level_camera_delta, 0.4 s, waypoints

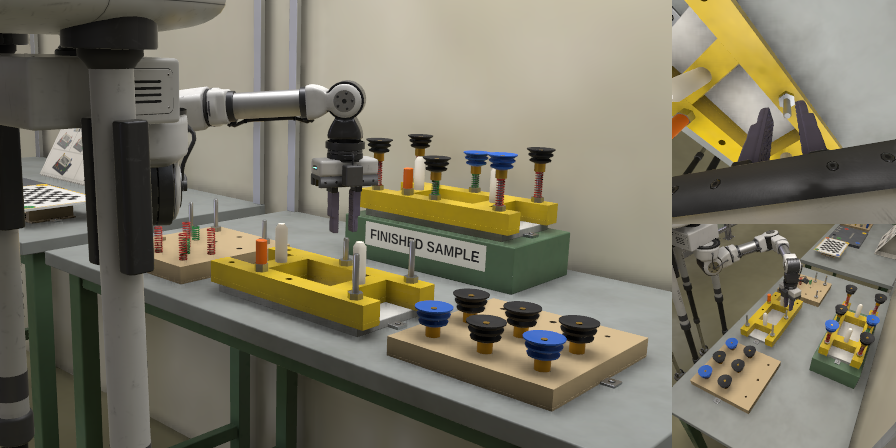R 21 314 1479, 0 100 0, 92 0 39, 26. Base. Camera 407, 0 21 98, 100 -2 0

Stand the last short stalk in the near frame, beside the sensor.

R417494624500500500500 B500500500
